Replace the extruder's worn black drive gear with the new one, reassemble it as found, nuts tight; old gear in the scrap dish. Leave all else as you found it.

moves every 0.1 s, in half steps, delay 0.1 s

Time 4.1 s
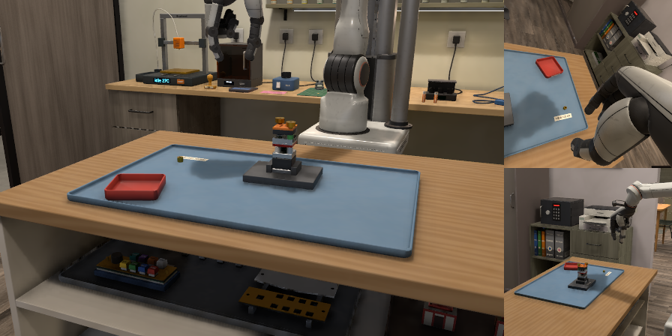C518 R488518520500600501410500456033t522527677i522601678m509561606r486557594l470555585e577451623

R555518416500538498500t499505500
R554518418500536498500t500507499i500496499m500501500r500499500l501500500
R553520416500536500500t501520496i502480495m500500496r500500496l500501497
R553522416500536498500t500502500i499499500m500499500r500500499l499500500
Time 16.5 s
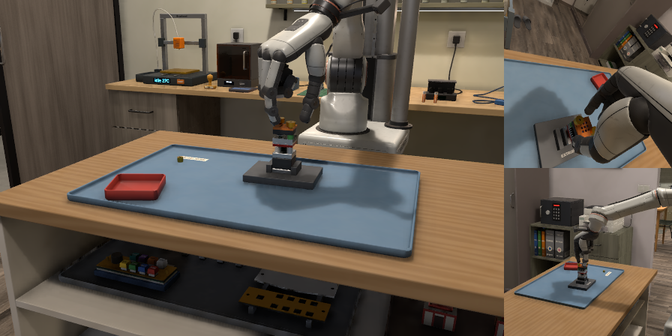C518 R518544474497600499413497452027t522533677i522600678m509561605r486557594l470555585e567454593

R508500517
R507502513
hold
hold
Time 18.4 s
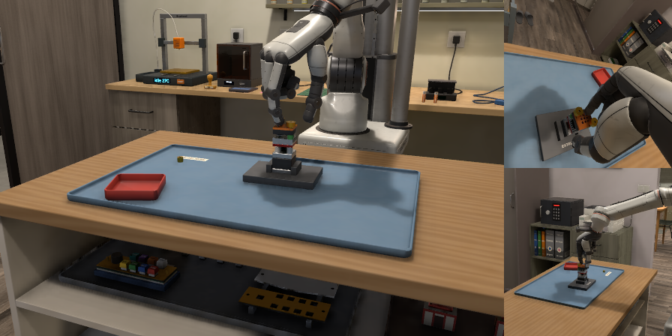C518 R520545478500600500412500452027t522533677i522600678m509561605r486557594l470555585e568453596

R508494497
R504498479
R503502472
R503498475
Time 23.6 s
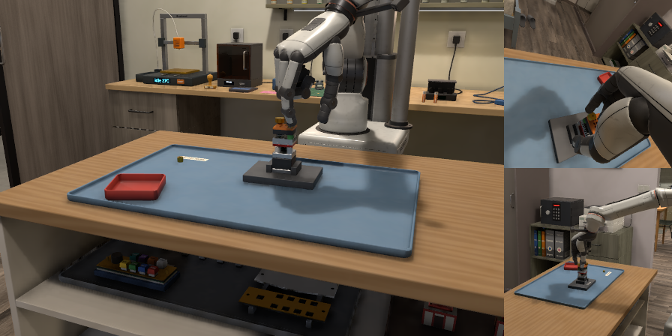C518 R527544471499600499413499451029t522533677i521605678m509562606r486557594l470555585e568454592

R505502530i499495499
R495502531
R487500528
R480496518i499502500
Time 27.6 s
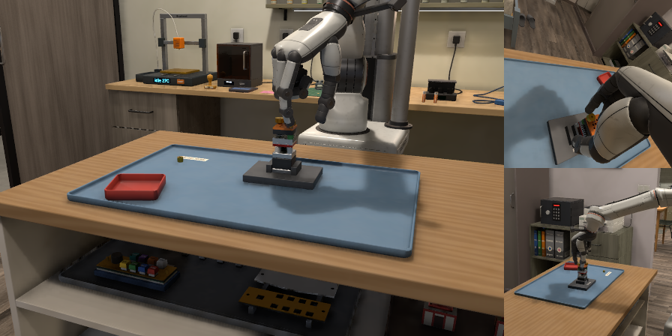C518 R526544471500600499412499452029t522533677i521604679m509562606r486557594l470555585e568454592

R515500525i500494499
R503502530i499496499
R493500531
R487500526i499500500
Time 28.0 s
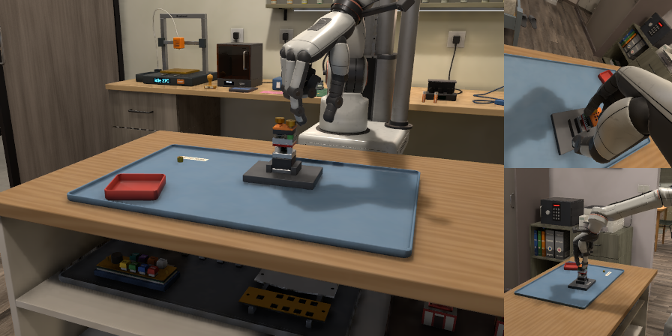C518 R529544475500600499413499451025t522533677i522597677m509562606r486557594l470555585e569453596

R482498518i500502501
R477500513i500503501
R476498503i499504501
R475498495i499505501
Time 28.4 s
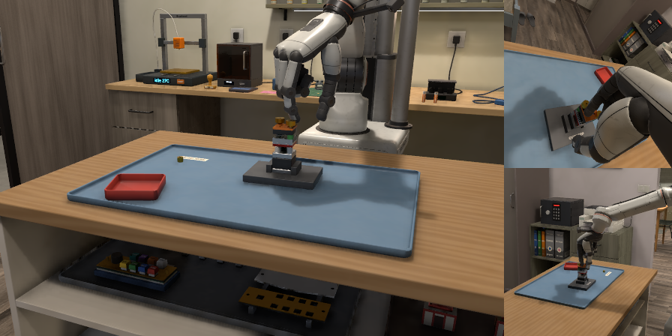C518 R527544479500600500413500452025t522533677i522596677m509561606r486557594l470555585e569452599

R480498486i499506501
R488498479i500506501
R495498476
R504498477
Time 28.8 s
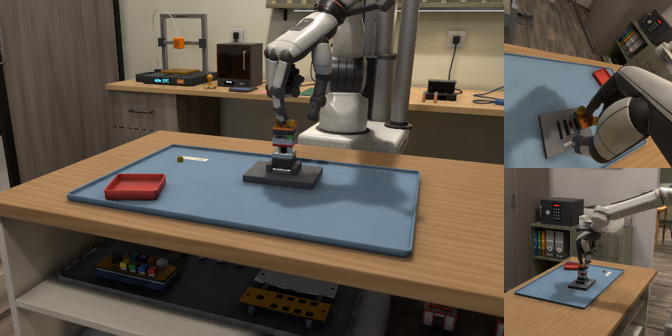C518 R522544477500600500412500452028t522533677i521602679m509562606r486557594l470555585e568453595

R512500483i500499499
R517498486i500497499
R519498494i500496499
R522498500i500495499
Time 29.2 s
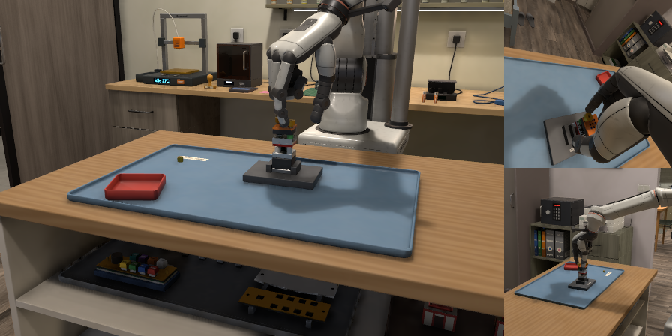C518 R523544472500600500412500452029t522533677i521605678m509562606r486557594l470555585e568454592

R523498508i500494499
R522498516i500492499
R515500525i500492499
R505500530
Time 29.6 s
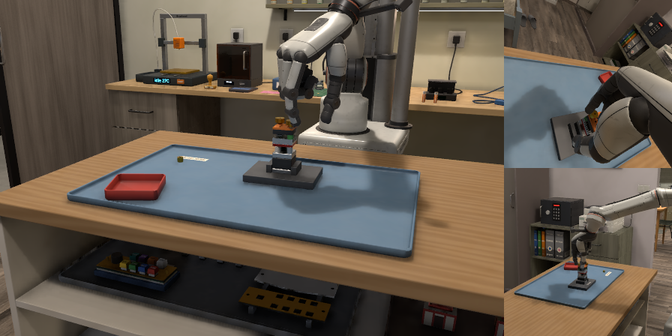C518 R528544472500600500413500451027t522533677i521601678m509562606r486557594l470555585e569454593

R495500529
R489498525i500502501
R482498518i500503501
R477498513
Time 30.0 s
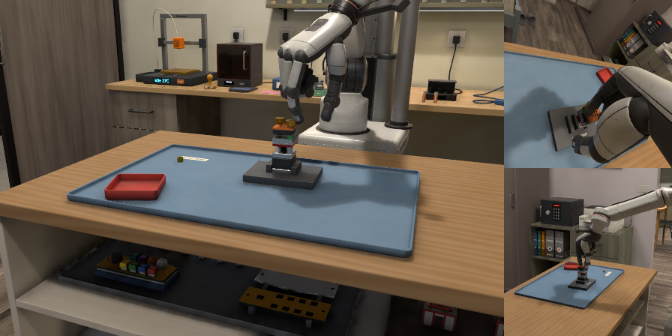C518 R529544477500600499412500452025t522533677i521597677m509561606r486557594l470555585e569452598

R474498503
R475498493i499504501
R482498484i499504501
R488498481i499504500
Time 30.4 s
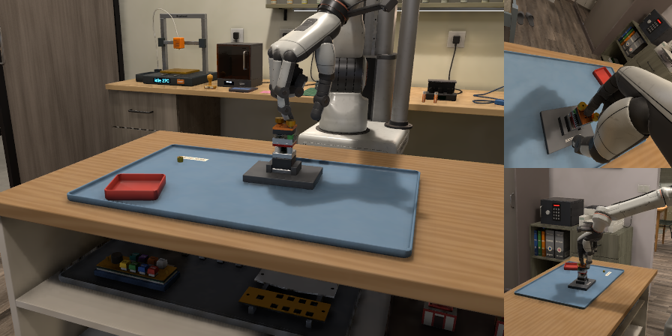C518 R524544479500600500412500452026t522533677i522598678m509561606r486557594l470555585e568453597

R489500475i500502500
R489500473
R492498483i500499500
Ri500498500
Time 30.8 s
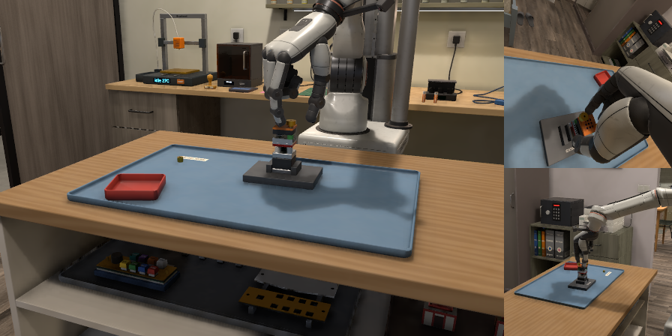C518 R521544474500600500412500452028t522533677i521602678m509562606r486557594l470555585e567454592

hold
hold
R492498497498500502500
R483498494498500504500
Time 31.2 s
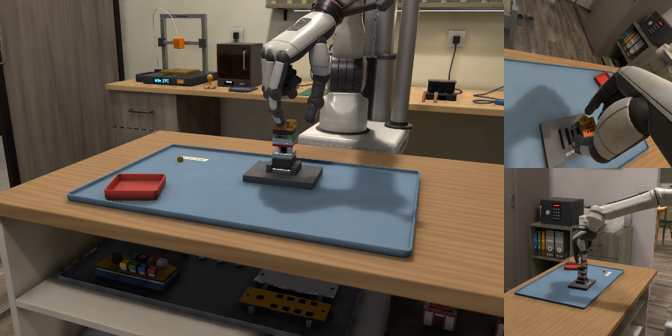C518 R520544472500600500412500452027t522533677i521601679m509561606r486557594l470555585e567454591

R487500495
R496500500
hold
hold
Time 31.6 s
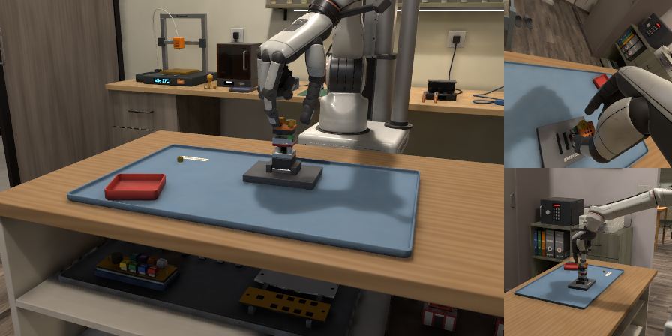C518 R518544471498600499412498452027t522533677i521601679m509561606r486557594l470555585e566455590

hold
Rt499505500i500493500
hold
Ri500492499
Rt500504500i500492499
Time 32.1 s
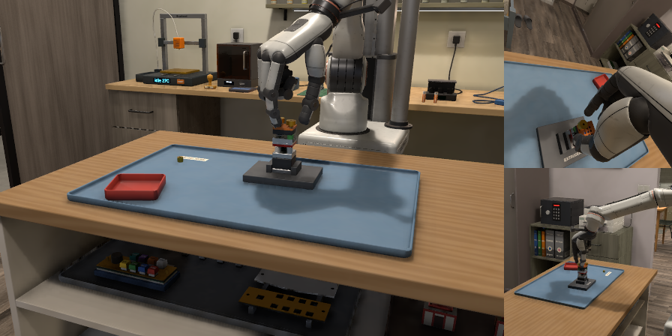C518 R518544471498600499412498452021t521536677i521596679m509561606r486557594l470555585e567454590

Rt500504500
Rt500504500i500495500
Rt500505500i500496500
Rt500505500i500496500
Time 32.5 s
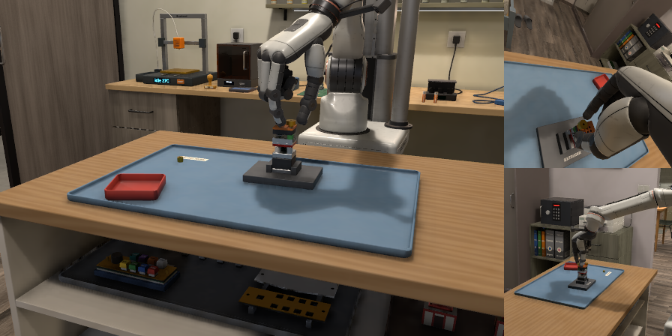C518 R518544471498600499412498452013t521541677i522588678m509561606r486557594l470555585e567454590

Rt500505500i500495500
Rt500505500i501496500
Rt500505500i500499500
Rt500501499i500498499
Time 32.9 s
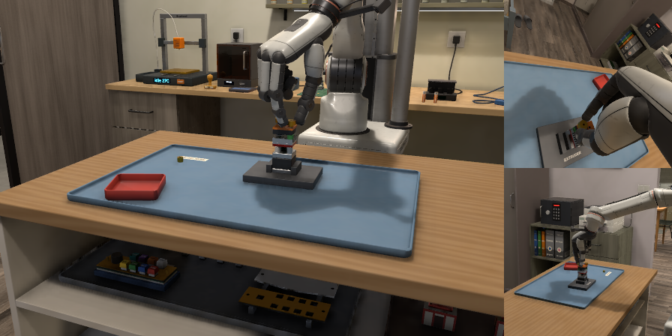C518 R518544471498600499412498452005t521546677i522584678m509562606r486557594l470555585e566454590

Rt501504498i501494498m500500498r500500498l500500499
Rt501507498i501491498m500499495r500500496l501500496
Rr500500496
Rm500500495r500500496l501501496
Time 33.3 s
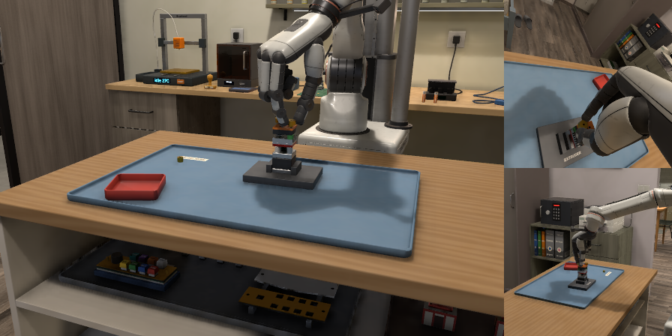C518 R518544471498600499412498452003t521548676i523583678m509562604r486557592l470555583e566454590

Rm500500495r500500496l501501496
Rr500500496
Rm500500496r500501496l500501497
R500496502m500500496r500501496l500501497
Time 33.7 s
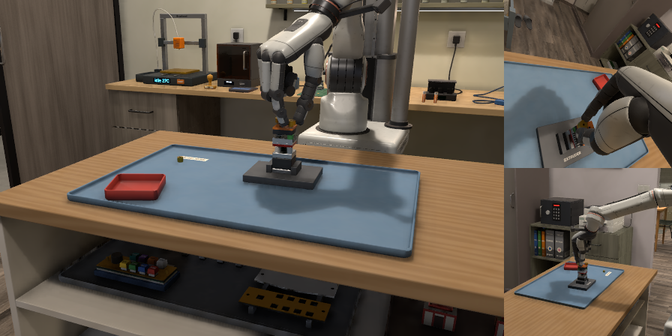C518 R517544471498600499412498452003t521548677i522582678m509561597r486557586l470556578e566454590

R500492502
R500492502m500500496r499501497l500501497
hold
Rm500501497r499502498l500501498
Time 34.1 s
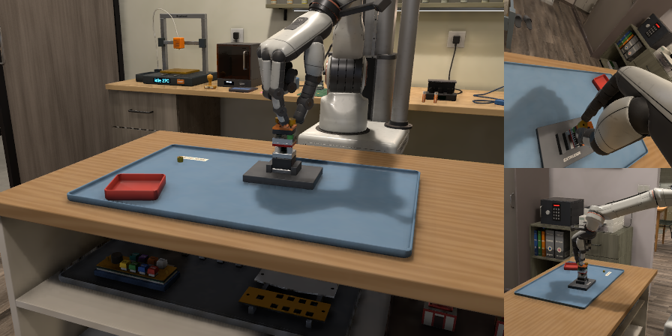C518 R518543471498600499412498452003t521548677i522582678m510562593r486558582l470558574e567454590

hold
Rm500502498r500502498l500501499
hold
hold
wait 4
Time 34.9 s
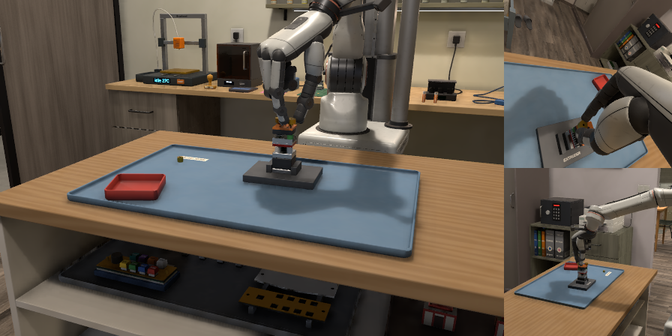C518 R518543471498600499412498452004t521548677i522582678m510564589r486560579l469559572e567454590

hold
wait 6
R500488502
R502480502498498500500
R517472492498492500500
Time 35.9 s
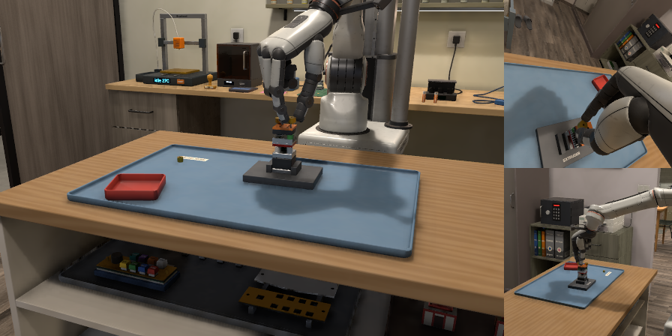C518 R518543471498600499412498452004t521548677i522582678m510564589r486560579l469559572e567454591

R538470480500484500500
R563478465500474500500
R578490455500468500500
R585500451500466500500
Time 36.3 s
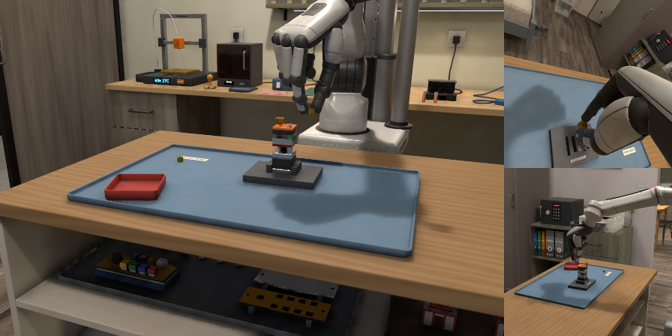C518 R528537465498600499421498439004t521548677i522582678m510564589r486560579l469559572e568454591

R583510453500466498500
R578534455498466498500t502507498i501494498r499501500
R564558463498466498500
R547580473498464498500
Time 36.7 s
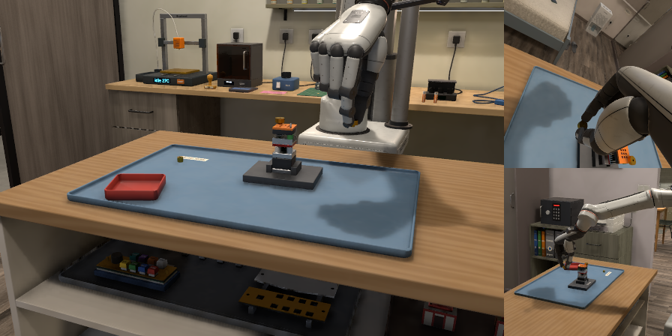C518 R546542454497600499439498421004t521547677i522582678m510564589r486561579l469559572e570456586

R532592482498464496500
R517594492498468496500
R508586497496472498500
R502568502496480498500
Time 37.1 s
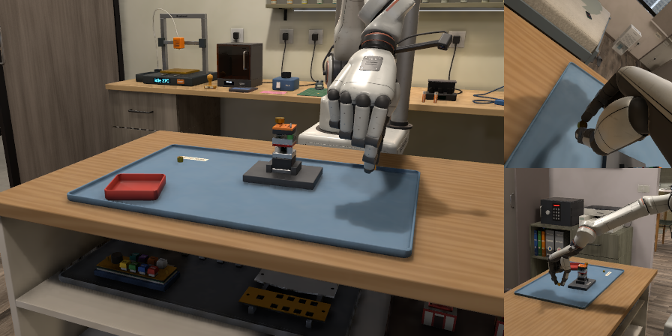C518 R552562450498600499462498408004t522548676i523582678m510564589r485561580l469559572e569458580

R498546504498488498500
R496520504
hold
R498498502
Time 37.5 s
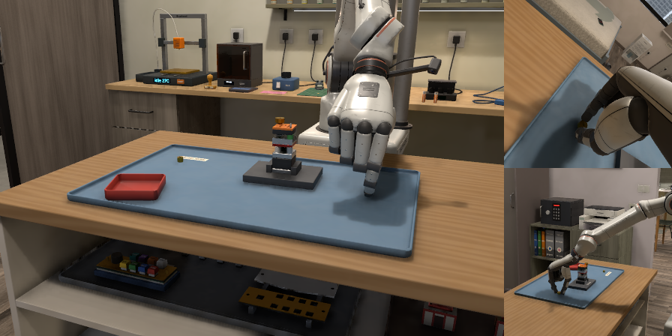C518 R552571450499600498469498405004t522548676i523582678m510564589r485561580l469559572e568460576

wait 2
R498502502
R498508502
R500510502
R500508502
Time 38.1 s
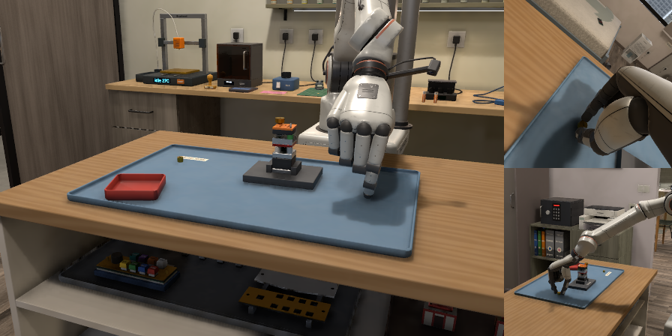C518 R552571450499600498469498405004t522548676i523582678m510564589r485561580l469559572e568460576

R498498502
hold
hold
hold
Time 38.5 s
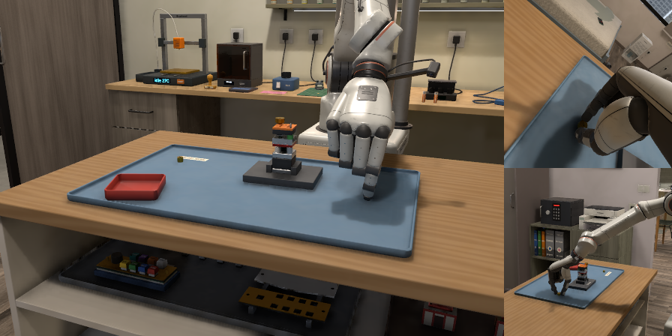C518 R552572450499600498469498405004t522547676i523582678m510564589r485561580l469559572e568460576

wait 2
R500498502t502505499i501495499
Rt500502499i500498499
Rt500499500i500501500
Rt500499500
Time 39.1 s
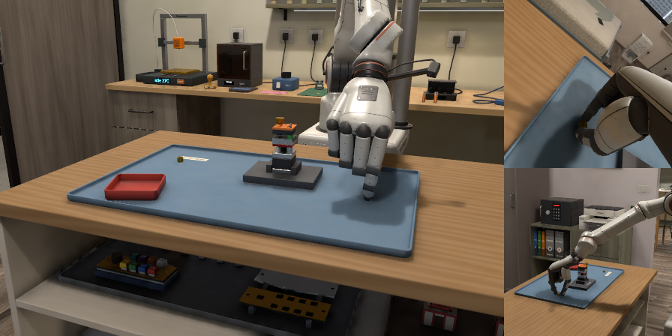C518 R552572450499600498469498405005t521547676i523583678m510564589r485561580l469559572e568460576

R500496504t500498500i500502500
Rt500497500i499502500
Rt500495500i499506500m500499502r500499501l500499501
Rt500490500i499511500m500497505r501496504l501498505
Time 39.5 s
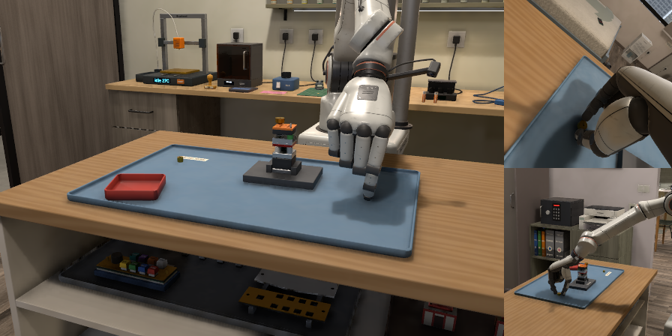C518 R552572450499600498469497405009t521544676i522585678m510564589r485561580l469559572e568460576

Rt500488500i499514500m500496507r500497509l501498504
Rt500492500m499499510r500500507l501498507
Rt500497500r500500504
Rm500500505r500500503l500500504
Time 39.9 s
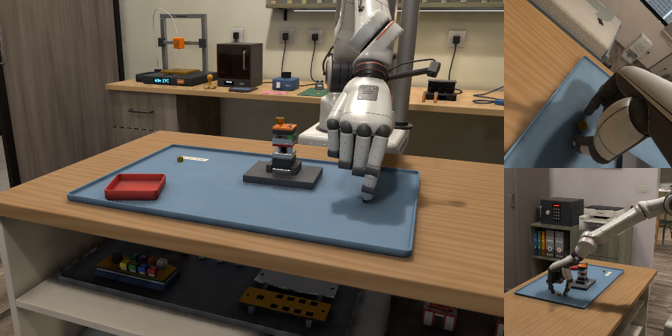C518 R552572450499600498469498405026t521533676i521600678m509561599r486558588l469556579e568460576

Rm500500503r500500503l501500502
Rm500500503r500500503l501500502
Rr500500503l501500502
Rm500501502l500500502
Rr500499502l500499502
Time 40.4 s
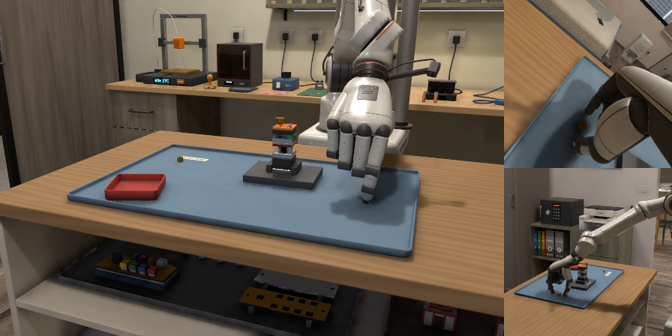C518 R552572450499600498469498405027t521533676i521601678m509561604r486558592l470556583e568460576

hold
hold
R498482502
R498462502
R498436502498506500500
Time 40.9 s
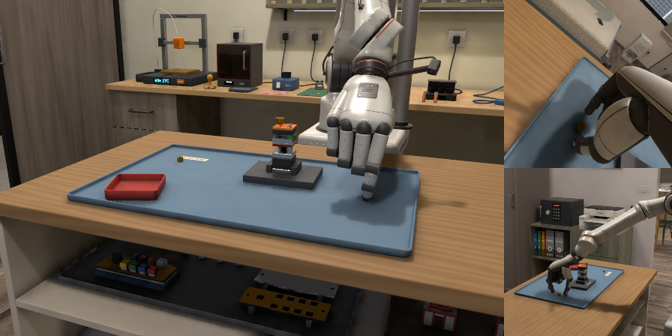C518 R552571450499600498469498405027t521533676i521601678m509561605r486557594l469555585e568460576

R496418504498516500500
R489406513498526502500
R478402520498532502500
R461412530498534502500
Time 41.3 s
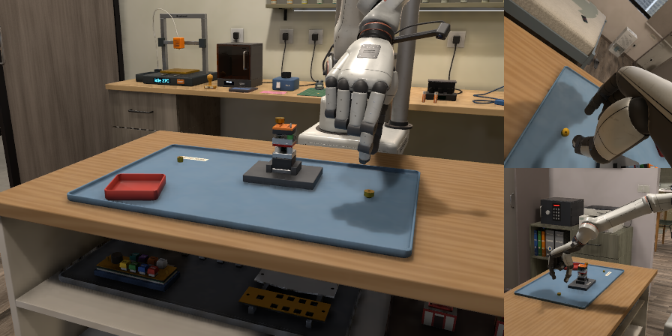C518 R550552451498600496455495411027t521533676i521601678m509561605r486557594l469555585e569457583

R446426542498534502500
R433448553498536502500
R422468563500536504500
R418486563500536504500
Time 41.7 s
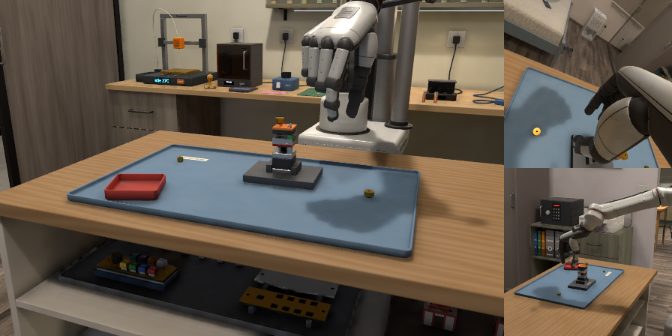C518 R538538461496600494433493426027t521533676i521601678m509561605r486557594l469555585e570454592

R418496563498536504500
R418504565498534504500
R420510563500534504500
R437522549500528504500
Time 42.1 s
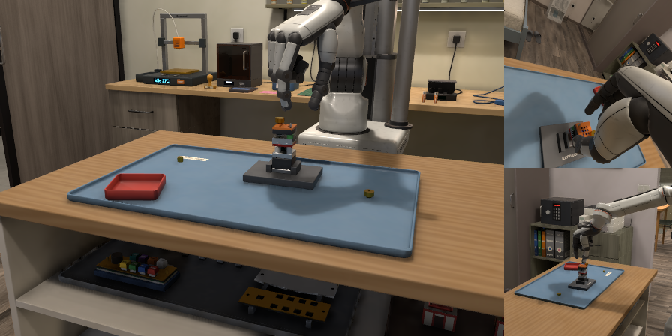C518 R520537474493600494416490446027t521533676i521601678m509561605r486557594l469555585e569452599

R459532533500518502500
R480532516502510502500
R495526507
R500516502
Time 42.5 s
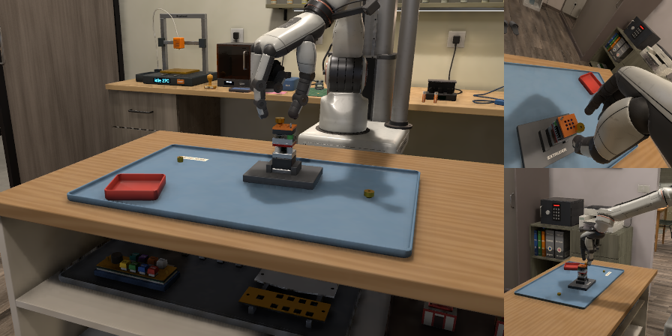C518 R512543480492599494411490456027t521533676i521601678m509561605r486557594l469555585e568452600

hold
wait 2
Rt500504500i500493499
hold
Rt500504500i500494500
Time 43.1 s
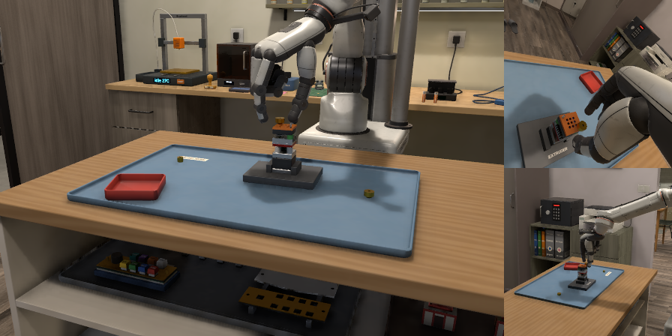C518 R512545480491599495411490457025t521534676i521599678m509561605r486557594l469555585e568452599

Rt500503500i500496500
Rt500503500i500496500
Rt500503500i500495500
R500498502t500504500i500496500
